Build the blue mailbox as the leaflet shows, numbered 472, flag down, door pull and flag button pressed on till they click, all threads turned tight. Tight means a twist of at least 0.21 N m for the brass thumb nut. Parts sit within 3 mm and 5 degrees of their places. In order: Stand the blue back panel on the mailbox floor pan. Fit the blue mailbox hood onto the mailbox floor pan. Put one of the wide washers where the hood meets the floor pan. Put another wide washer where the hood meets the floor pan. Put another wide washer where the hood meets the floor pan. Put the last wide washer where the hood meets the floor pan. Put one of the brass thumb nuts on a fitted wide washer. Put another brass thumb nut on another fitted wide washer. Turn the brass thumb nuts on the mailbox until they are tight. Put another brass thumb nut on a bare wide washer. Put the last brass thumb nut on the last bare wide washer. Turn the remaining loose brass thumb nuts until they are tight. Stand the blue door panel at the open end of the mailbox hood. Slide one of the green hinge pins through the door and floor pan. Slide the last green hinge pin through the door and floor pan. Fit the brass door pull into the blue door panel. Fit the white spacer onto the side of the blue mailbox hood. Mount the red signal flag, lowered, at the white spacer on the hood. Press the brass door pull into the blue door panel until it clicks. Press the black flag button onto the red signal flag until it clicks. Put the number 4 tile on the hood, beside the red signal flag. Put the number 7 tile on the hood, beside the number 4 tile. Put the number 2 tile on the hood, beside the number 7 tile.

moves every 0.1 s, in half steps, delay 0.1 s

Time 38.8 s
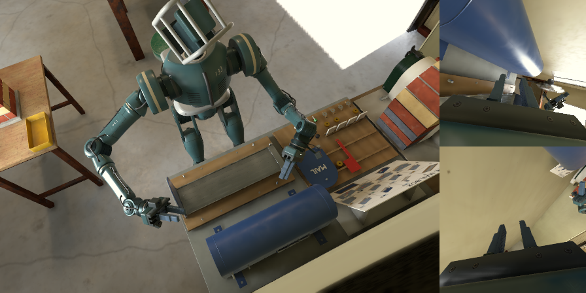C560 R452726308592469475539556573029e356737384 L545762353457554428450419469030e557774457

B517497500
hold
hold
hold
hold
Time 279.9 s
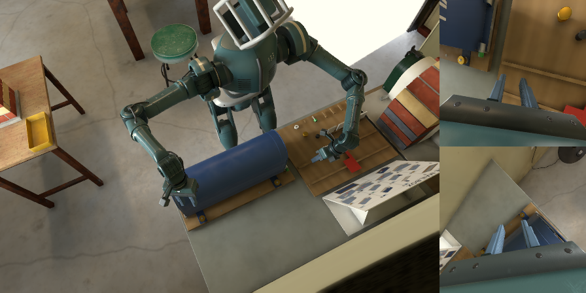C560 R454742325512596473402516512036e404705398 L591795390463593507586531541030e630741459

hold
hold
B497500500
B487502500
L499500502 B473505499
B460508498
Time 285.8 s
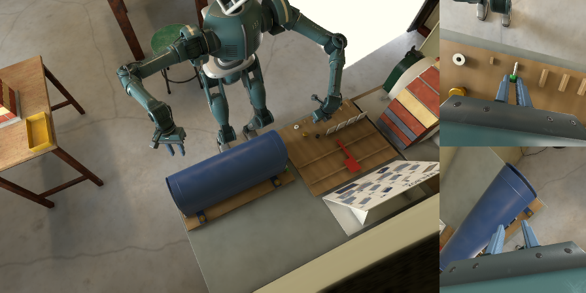C560 R440742377512596473402516513036e391705451 L606812456491598520589499546015e622741517

L464470483496462499500
L466472488496460499500
L468474489498460499500
L468476489498462499500
L468478489498462499500
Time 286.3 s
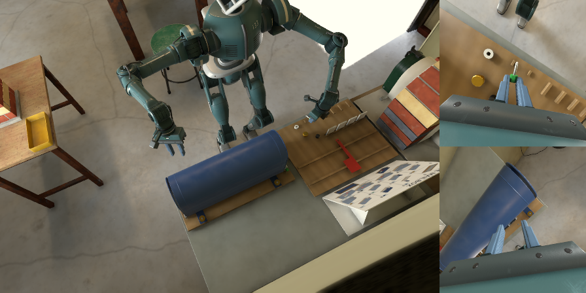C560 R440742376512596473402516513036e391705451 L597805452487598513567499574015e622740517

L468478489497460501500
L469480491499460502500
L469480491499462502500e503494499
L467482490499462502500
L467482490499460504500
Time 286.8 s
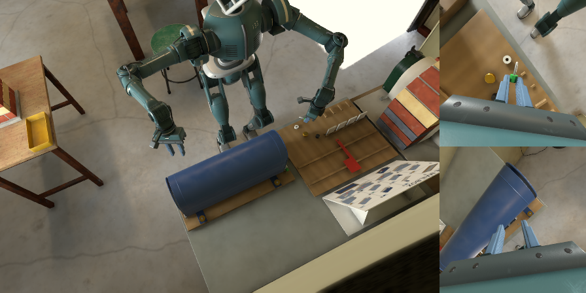C560 R440742376512596473402516513036e391705451 L589800450483598507540501591015e622740517

L467482490499460504500
L469484493499462504500
L467486492501462504500
L469488493500462506500
L467490492502462507500
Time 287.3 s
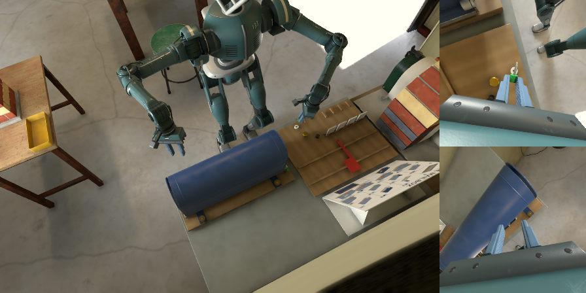C560 R440742376512596473402516513036e391705451 L580796447479598498502502600015e622741517

L467490492502462507500
L467490492502462507500
L467494492502462507500
L467496492502462507500
L466498494502462507500
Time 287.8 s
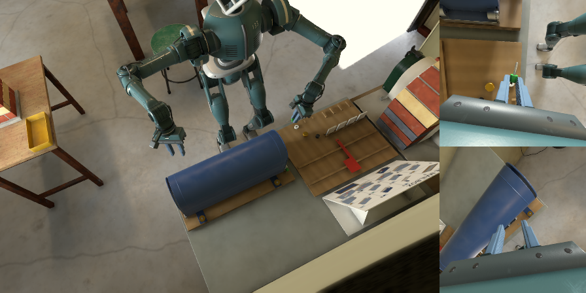C560 R440742376512596473402516513036e391705451 L571794445475596491467500595015e620743516

L466500494503462510500
L467502492503462510500
L467504492503462510500e493508495
L470504494503464510500
L482502496502478507500
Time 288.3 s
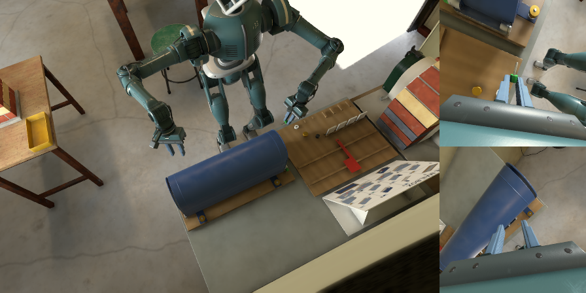C560 R440742376512596473402516513036e391705451 L562794443471594484437494578015e618746515

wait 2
L500500500500500500500
hold
L498502499500498500500
L486504497502484505500
L474506495503470510500
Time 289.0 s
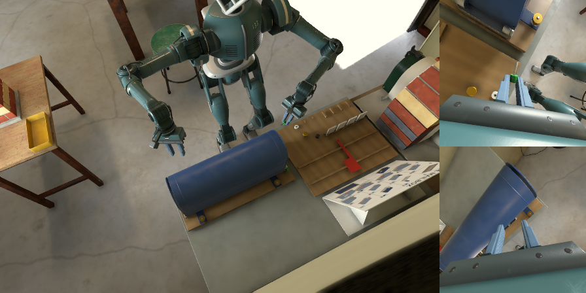C560 R440742376512596473402516513036e391705451 L560795443470594482432492573015e618747515

L471510492504464512500
L471512492504464512500
L471512492504464512500
L471512492504464512500
L471514492505464515500
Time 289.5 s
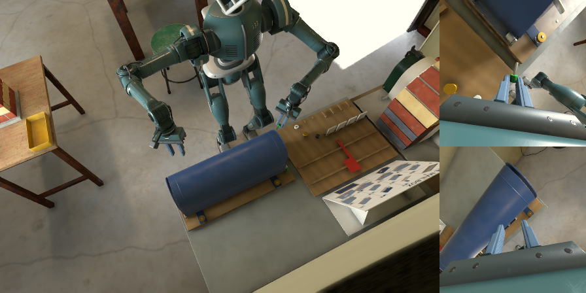C560 R440742376512596473402516513036e391705451 L553798441468592476415483549015e615751515

L474514491505464515500
L474514491505464515500
L474516491505466517500
L476516489507466517500
L476516489507466517500
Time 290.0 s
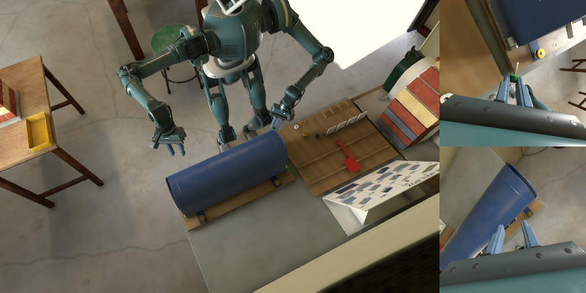C560 R440742376512596473402516513036e391705451 L546802438464588469407469518015e611758515

L478518490507466517500
L479518488507466517500
L479518488507466517500e482520502
L479518486507466517500
L481516487507470517500
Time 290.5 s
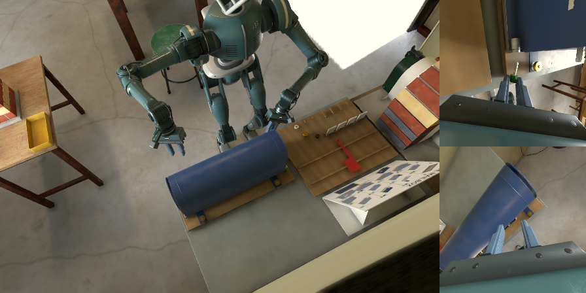C560 R440742376512596473402516513036e391705451 L541807435462584462412454487015e606765517

L484514486507474517500
L490512488505478515500
L493508489505482510500
L499504491502488505500
L499502496501494504500
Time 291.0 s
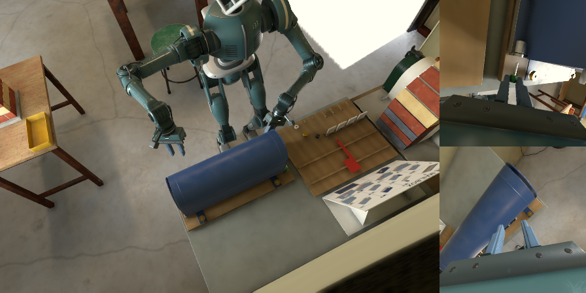C560 R440742376512596473402516513036e391705451 L537810432460581458424445466015e601770517

L499502497
L501500498502498501500
hold
L500498500500500500500
hold
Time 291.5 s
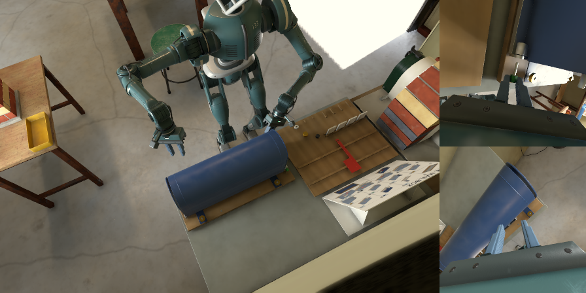C560 R440742376512596473402516513036e391705451 L537810431459581458425444465015e601770517

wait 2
L499500497
L498500495
L500500494
L503500492
L505500491
L504500489
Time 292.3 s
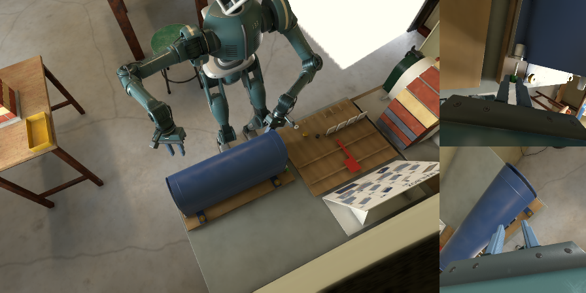C560 R440742376512596473402516513036e391705451 L537810430459581458425444465015e600770516

L504500489
L506500489
hold
L501498496498500499500
hold
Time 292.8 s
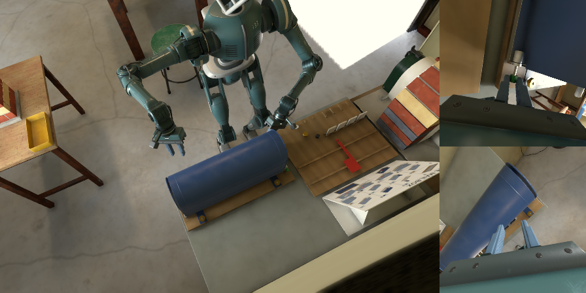C560 R440742376512596473402516513036e391705451 L538810428459581458425444465015e600769515

hold
L503498492
L507498486
L509498482
L507500486
L505500491
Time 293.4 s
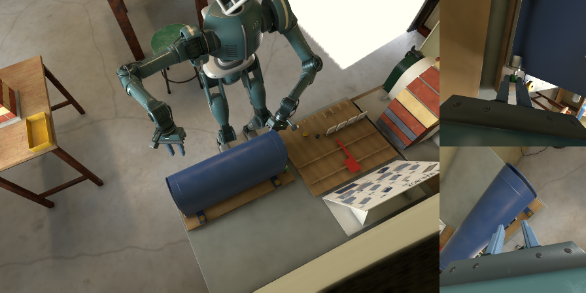C560 R440742376512596473402516513036e391705451 L540810425459581458425444465015e599769513

L504500495
hold
hold
hold
L500498500500500500510
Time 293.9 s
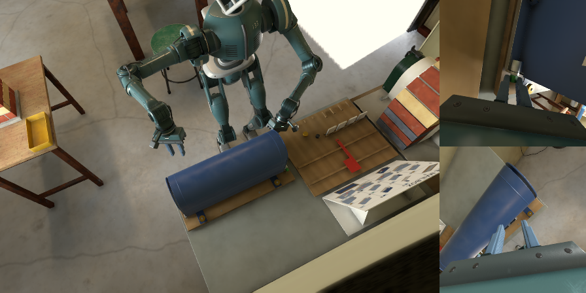C560 R440742376512596473402516513036e391705451 L540810424459581457425444465015e599769513

L500498500500500500508
L500500500
hold
L497498508
L494494523
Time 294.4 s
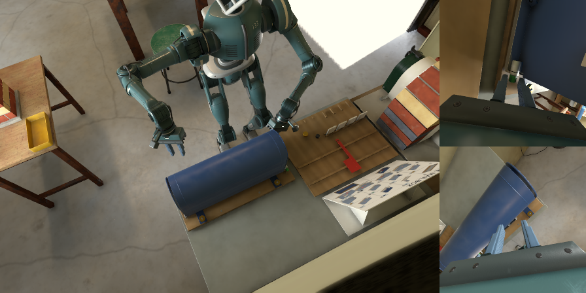C560 R440742376512596473402516513036e391705451 L540810424459581457425444465023e599769513

L511482536501500492500
L541468545504498478500
L575458540505496468500
L596460524506496464500
L609464509509498463520e544448497
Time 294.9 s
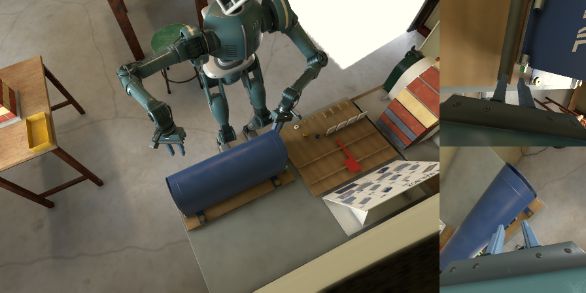C560 R440742377512596473402516513036e391705451 L553801433477588459416461462023e608763517

L613472504509498463500e540448495
L615480505508496465500
L614490502510496467500
L602504500509498469500
L578522500507498475500
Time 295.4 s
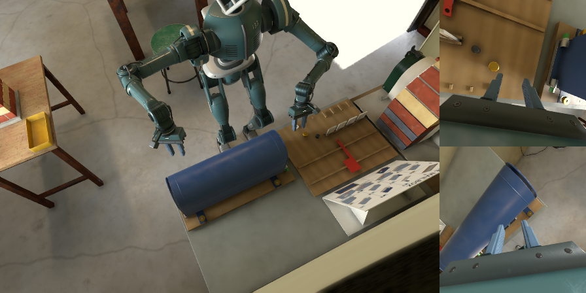C560 R440742377512596473402516513036e391705451 L582797435506594467410491458043e616753518

L551530499505498480500
L525526501504500489500
L506518500502500494500
hold
L500502500
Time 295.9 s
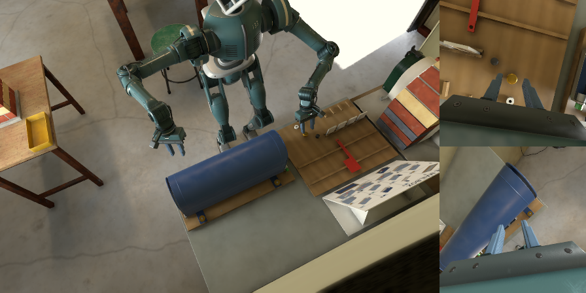C560 R440742376512596473402516513036e391705451 L590802435516594470410501457043e616753518

hold
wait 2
L498520499
L499538497
L498548499
L500544500
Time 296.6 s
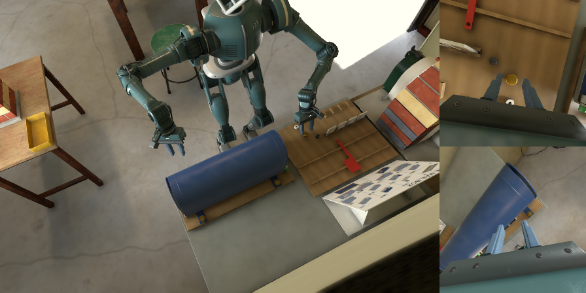C560 R440742376512596473402516513036e391705451 L590808435516594470410501457043e614755518

L500536500
L500524500
L500512500
hold
hold
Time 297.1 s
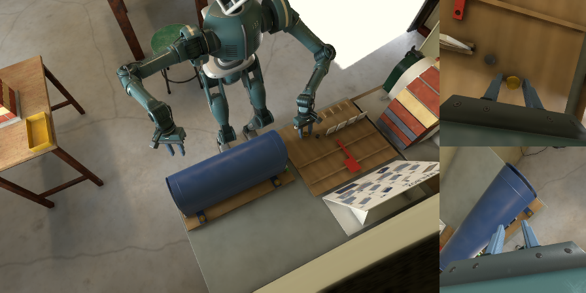C560 R440742376512596473402516513036e391705451 L590814435516594470410501457043e613757519

L500500500500500500473
hold
hold
hold
hold
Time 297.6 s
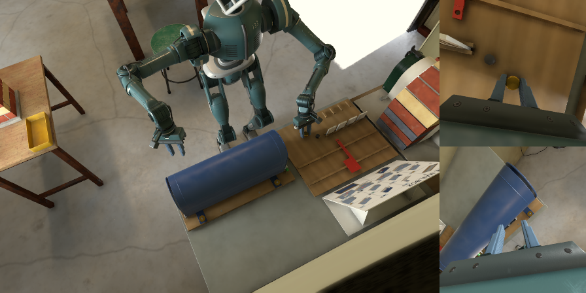C560 R440742376512596473402516513036e391705451 L590814435516594470410501457027e613757519

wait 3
L500492500
L498482499497500501500
L489472494490498511500e513488511
L481466489481498523500
L472464484477498530500
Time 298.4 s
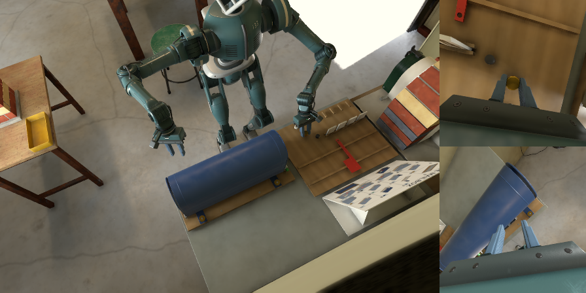C560 R440742376512596473402516513036e391705451 L588810434511593465410495457026e615756521

L467468480477498530500
L466470477478498531500
L468468476478498532500
L470468477478498532500
L470466477480498531500
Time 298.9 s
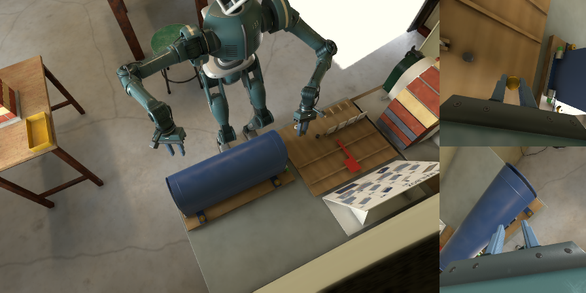C560 R440742376512596473402516513036e391705451 L580802428487583446417461460026e616758527

L471464475480500531500
L473464475482500534500
L477464475482500534500
L477462475482500534500
L477460475483502534500
